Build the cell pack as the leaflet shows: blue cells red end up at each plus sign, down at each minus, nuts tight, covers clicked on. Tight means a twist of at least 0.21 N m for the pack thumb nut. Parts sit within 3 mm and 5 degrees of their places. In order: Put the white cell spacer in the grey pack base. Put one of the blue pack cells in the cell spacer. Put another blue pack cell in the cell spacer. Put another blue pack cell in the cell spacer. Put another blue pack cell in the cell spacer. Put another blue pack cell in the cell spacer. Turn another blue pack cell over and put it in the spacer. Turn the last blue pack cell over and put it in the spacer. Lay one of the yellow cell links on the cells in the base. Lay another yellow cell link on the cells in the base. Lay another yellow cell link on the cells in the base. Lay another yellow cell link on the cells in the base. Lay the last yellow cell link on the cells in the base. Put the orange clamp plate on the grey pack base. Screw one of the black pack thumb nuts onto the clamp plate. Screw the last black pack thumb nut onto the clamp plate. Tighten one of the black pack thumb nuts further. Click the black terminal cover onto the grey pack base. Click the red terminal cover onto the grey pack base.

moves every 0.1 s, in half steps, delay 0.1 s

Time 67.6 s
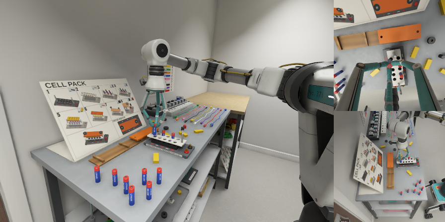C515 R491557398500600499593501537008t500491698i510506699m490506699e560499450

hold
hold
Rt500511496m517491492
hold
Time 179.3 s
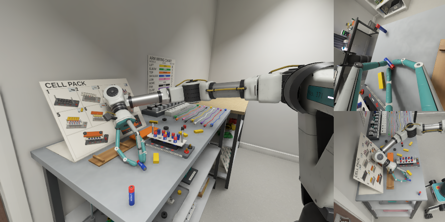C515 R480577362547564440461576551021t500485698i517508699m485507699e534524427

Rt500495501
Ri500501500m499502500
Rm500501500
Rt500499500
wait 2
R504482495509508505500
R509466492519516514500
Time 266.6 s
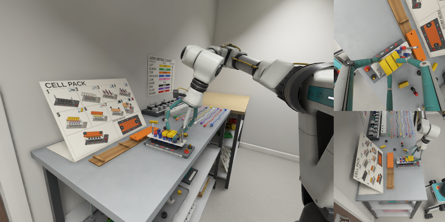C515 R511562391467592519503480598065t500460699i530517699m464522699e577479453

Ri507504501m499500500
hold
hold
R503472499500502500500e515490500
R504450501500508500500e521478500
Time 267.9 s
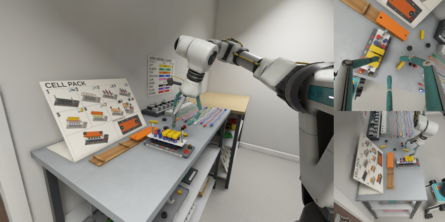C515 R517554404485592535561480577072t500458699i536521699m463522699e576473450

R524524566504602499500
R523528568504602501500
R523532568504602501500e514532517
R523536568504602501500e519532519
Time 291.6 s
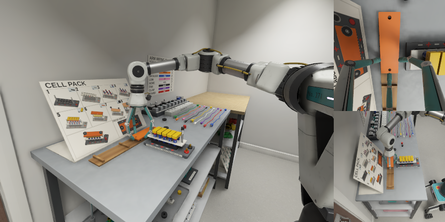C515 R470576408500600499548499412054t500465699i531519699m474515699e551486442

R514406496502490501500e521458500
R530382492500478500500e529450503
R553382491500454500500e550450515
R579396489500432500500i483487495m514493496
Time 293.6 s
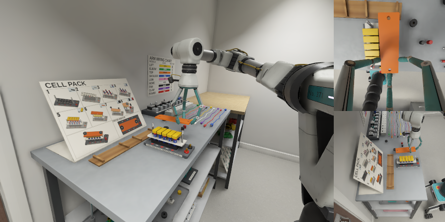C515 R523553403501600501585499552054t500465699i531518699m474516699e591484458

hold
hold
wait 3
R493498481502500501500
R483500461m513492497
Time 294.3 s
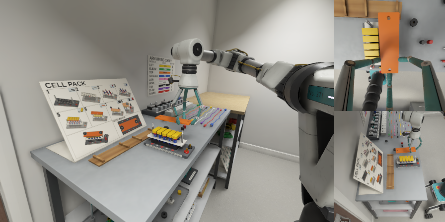C515 R523554403501600501586499552054t500465699i531518699m474516699e591484458

R473502437503500503500
R467502425503502503500
R469502430
R476500442e448484478
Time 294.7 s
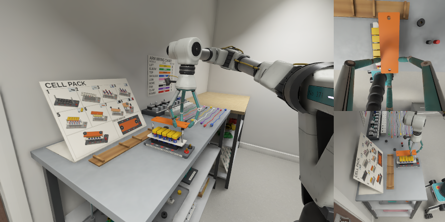C515 R518554393500600503586499551054t500465699i531518699m474515699e580480454

R484500464e471486485
Re491494495
hold
hold
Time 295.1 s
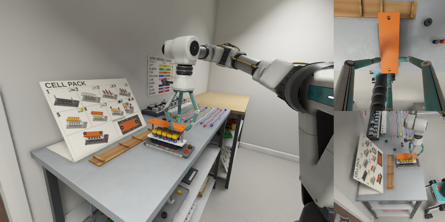C515 R516555389499600503586499551054t500465699i531518699m474515699e576478452

hold
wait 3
R501498496
R501502496
R501506496501500498500
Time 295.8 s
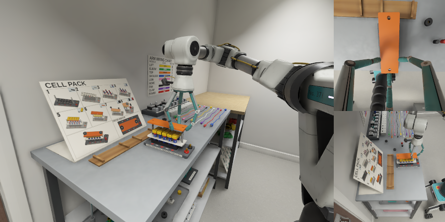C515 R516555389499600502586499551054t500465699i531518699m474515699e576479453

R501508496
R501510498
R501510498
R503510499
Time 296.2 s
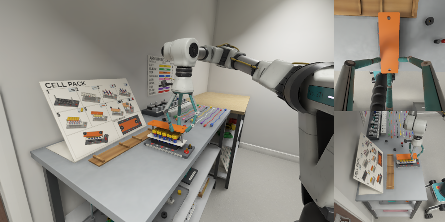C515 R516557389500600502586498551054t500465699i531518699m474515699e575479452

R503510497
R501510496
R501512496
R501512498
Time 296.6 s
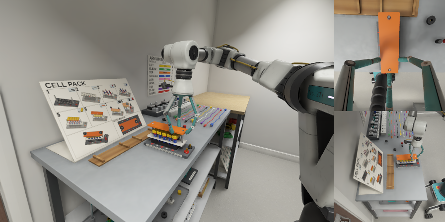C515 R516558389500600502586499551054t500465699i531518699m474515699e575480453

R501512498
R501510498i483486495
R501510496
R501508496
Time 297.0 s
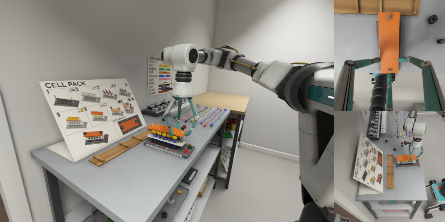C515 R516561389500600502586498551055t500465699i531518699m474515699e574481453

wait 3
Rt500507499i491493498m506496499
Rt500500501i500500501m500500501
Rt500499500i501500500m499500500
Rt500499500i501500500m499501500
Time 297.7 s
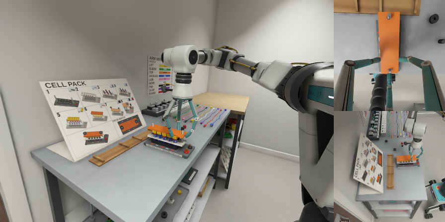C515 R516562389500600502586499551058t500463699i533519700m473516700e574482453

Rt500498499i501501499m498501499
Rt500498500i502501500m498501500
Rt500493500i505503500m491505500
Rt500495500i504502500
Rt500497500i502501500
Rt500500501m497501500
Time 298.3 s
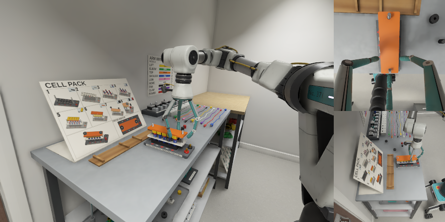C515 R516562389500600502586499551072t500457699i537522700m465521699e574482453

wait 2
R501490498
R503482499
R503472499
R503468497
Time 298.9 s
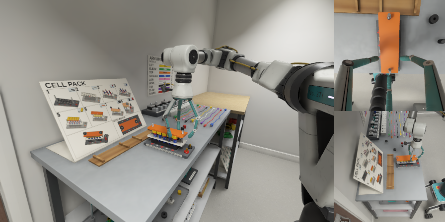C515 R516560389500600502586499551074t500457700i538522700m463521699e575481453

R501474496
hold
hold
hold
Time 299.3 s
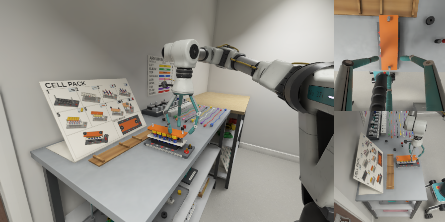C515 R516557389500600502586499551074t500457700i538522700m463521699e575480453

hold
R499480502500496500500t500506500i495497500m505498500
R499464510500490500500t500511500i490494500m510495500
R493464537500470500500t500512500i490494500m510494500e531500509
R486480567500446500500t500506500i490494500m510494500e546516520
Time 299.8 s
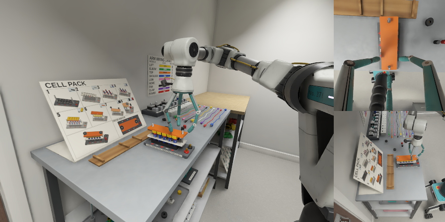C515 R516555389500600502585499552062t500463700i533519700m467519699e575480453

R476502597500424500500t500506500i495497500m504498500e554534527
R472520619500408500500i497498500m503498500e554546527
R468534630500400500500t500506499i495497499m505497499e556550528
R469542635501394498500t500501500i499500500m501499500e549546524
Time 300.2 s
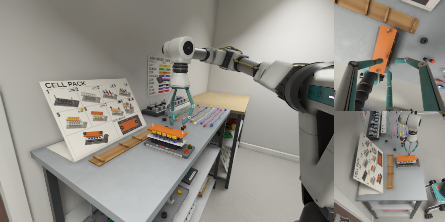C515 R512554403499600502562499579042t500473700i524513700m476514699e583483456

R468548637501394498500
R469550635501394498500
R469552628500398500500
R472552619500406500500
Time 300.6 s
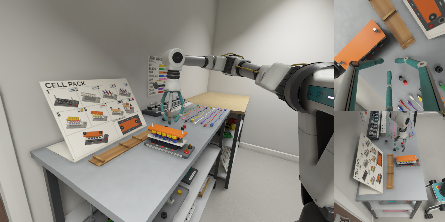C515 R507561425500600500509500600039t500474700i522513699m477513699e589490459

R478548592500426500500
R486538560502450501500
R495524530502472501500
hold
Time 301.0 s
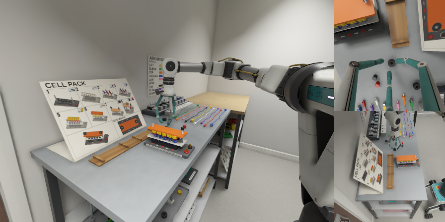C515 R503570442500600500463501593039t500474700i522513699m477513699e590496460

hold
R501498498
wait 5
R501510498
R501524498
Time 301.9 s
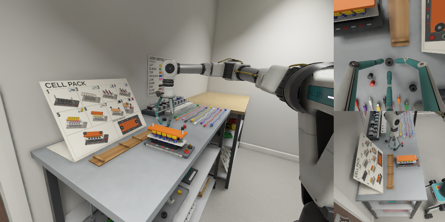C515 R503571443500600500460500592039t500474700i522513699m477513699e590496460

R501534498
R501534496e504506501
R501524496
hold
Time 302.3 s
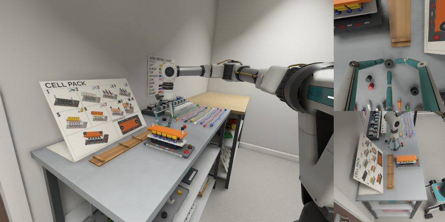C515 R503577443500600500460500592039t500474700i522513699m477513699e590497460

hold
hold
hold
hold
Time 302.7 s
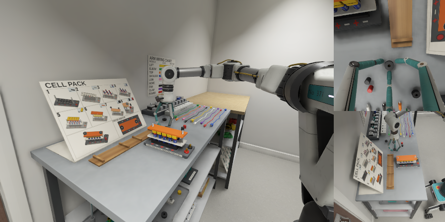C515 R503578443500600500460500592039t500474700i522513699m477513699e590497460

Rt500506500i496497500m504498500
hold
Rt500506500i496497500
Rt500506500i496498500m503498501
Rt500506500i496498500m503498501
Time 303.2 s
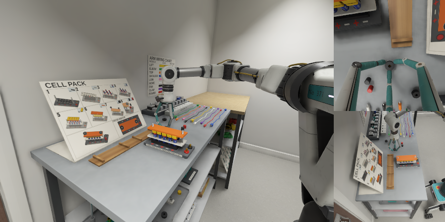C515 R503578443500600500460500592028t500482700i518510700m481511699e590497460

Rt500501500i499500500m501500500
Rt500508497i490494496m510494496
Rt500516494i481488492m520488492
Rt500521491i473484488m527484488
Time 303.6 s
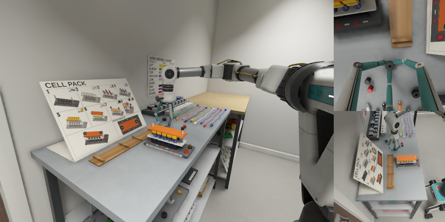C515 R503578443500600500460500592024t500484699i516510699m482510699e590497460

Rt500520492i474484489m527485489
Rt500518493
Rt500517494
hold
hold
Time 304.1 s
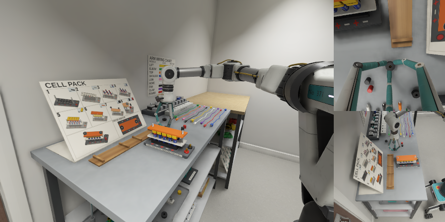C515 R503578443500600500460500592023t500486698i516510699m482510699e590497460

R499480491499494502500
R495460482499486502500m528486488
R486438458500464500500
R476428434502444501500
R468426413503426499500
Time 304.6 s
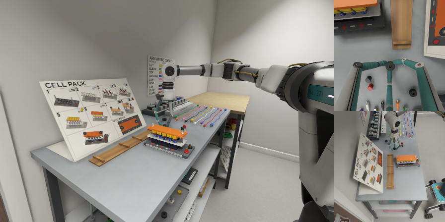C515 R502573441499600500453500588023t500486698i516509699m483511699e589496460

R465424403500416500500i473485489m527485489
R464428399500410500500e436466476
R462432398500408500500
R463436396500408500500
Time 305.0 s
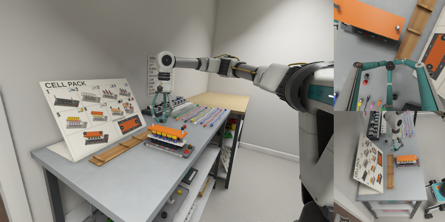C515 R496560425499600500417500555023t500486698i516510699m483511699e578489456

R462442398500412500500
R467454410500420500500
R473468425500434500500
R482490449500454500500i473486489
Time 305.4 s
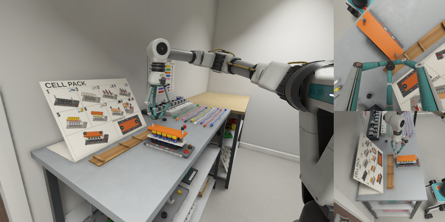C515 R490552411499600500401499515023t500486698i516510699m483511699e569486452

R491508468500472500500
R496512484
hold
hold
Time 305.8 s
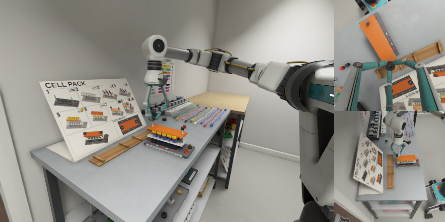C515 R488552405500600500400500494023t500486698i516510699m483511699e564486450

Rt500516495m527487489
hold
hold
Ri473486488m528487488
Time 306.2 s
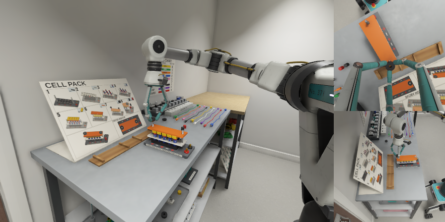C515 R488553405499600500400499494023t500486698i516510699m483511699e564486450

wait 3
R503500497
R504502495
R506504495503500499500
R506504495
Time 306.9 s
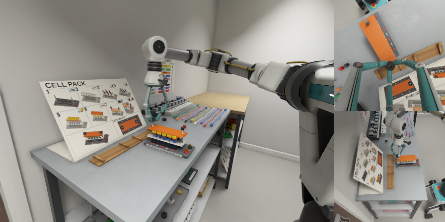C515 R488553405499600500400499494023t500486698i516510699m483511699e564486450

R503508497
R503510497
R501512496e503504503
R501512496e503504503
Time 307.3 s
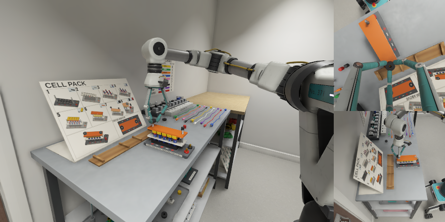C515 R488555405500600501400500494023t500486698i516510699m483511699e564487450

R501512496e505504504
R501508498
hold
hold
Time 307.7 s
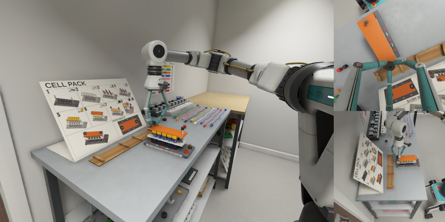C515 R488557404500600501400500494023t500486698i516510699m483511699e564487450

hold
R501498498
hold
R501498498500508500500t500515495i474488489m527489489
R501498496500544500500t500514496i476489491m525490490
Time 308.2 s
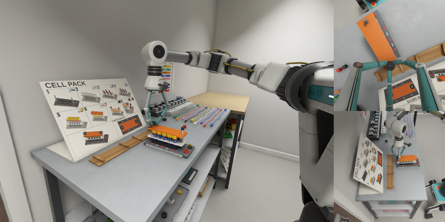C515 R488557404500600501400500494023t500485699i516510699m483510699e564487450

R500498494500588500500t500512496i477490491m524491491
R500498494500622500500t500512497i478491492m522490492e501490498
R498500493500638500500t500511497i478492492m521490492
R498500493499644502500
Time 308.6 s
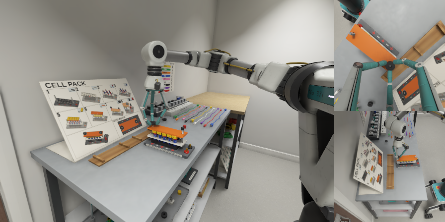C515 R488557404500600501412500548023t500485699i517509699m484511699e564486449

R497500495499646502500i479493493m520491493
R497500495501646503500t500510497e501486498
R497498497500646500500
R497498497500646500500
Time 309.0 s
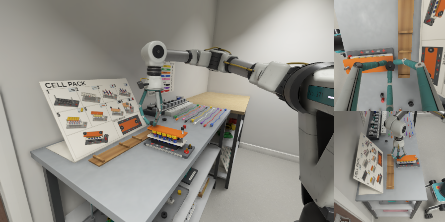C515 R488557404500600501474499596024t500485699i516510699m483511699e564483449

R496500499500646500500m520491493e501486496
R496500499502646501500
R498500499502646501500
R498500499501646503500
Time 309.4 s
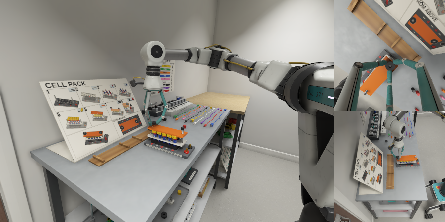C515 R487557404501600501543499590024t500485699i516510699m483511699e563481448

R499498502499646502500e506490500
R499498502499646502500
R499500502500646500500
R502500501502646501500e505484497
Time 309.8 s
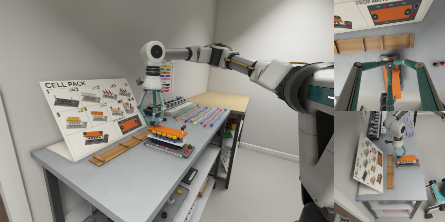C515 R487557405500600500598500522024t500485699i517510699m483511699e564479447

R502500501502646501500
R504498501501646503500
R504500501499646502500t500509497i479494493m519490493e506482495
R504500501499646502500
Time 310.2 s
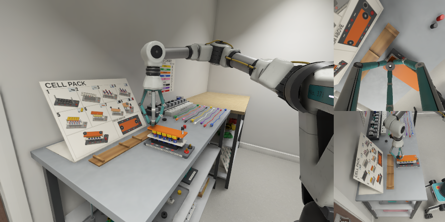C515 R487557405500600501589500453024t500485699i517510699m483511699e564476447

R504500499500646500500
R505498497500646500500
R505500497500646500500e504480493
R505500497502646501500
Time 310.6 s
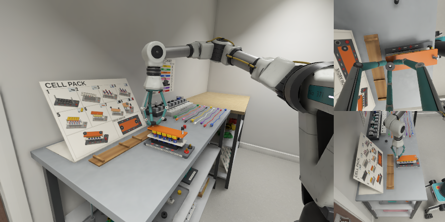C515 R487557405500600500528500404024t500485699i516510699m483511699e565473446

R506498495502646501500
R504500495502646501500
R504500495499638502500e503478490
R504500495499602502500
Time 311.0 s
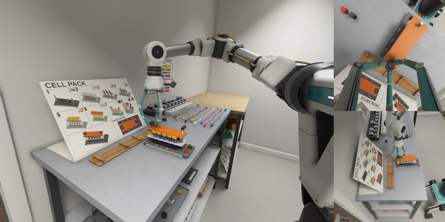C515 R488557405500600501450501414024t500485699i516510699m483511699e566469444

hold
R501500498500524500500
hold
hold
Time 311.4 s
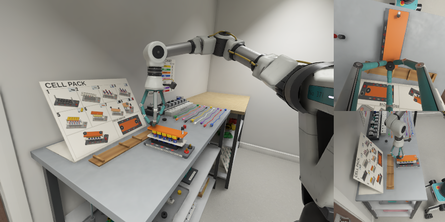C515 R488557405500600500423500436024t500485699i516511699m483510699e567466443

Ri480492493m520492493
R501498498500498500500t500505499i490496497m510496497
R501498498500496500500t500499500i499500500m500500501
R501498498500490500500i501501500m499500500
R501500498500484500500t500499500i501501500m499501500
R501500498500456500500t500498500i501501500m499501500
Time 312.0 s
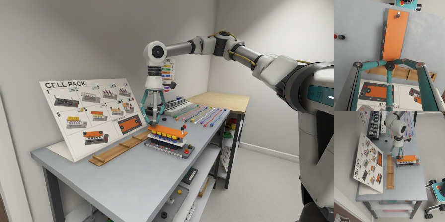C515 R488557405500600500424500435027t500483699i517511699m481511700e567467443

R499498496500416500500t500497500i502501500m498501500
R499496496500378500500t500493500i504502500m496502500
R497496495500356500500i503500500m497501500
R497496497502348501500m499500500e496528511
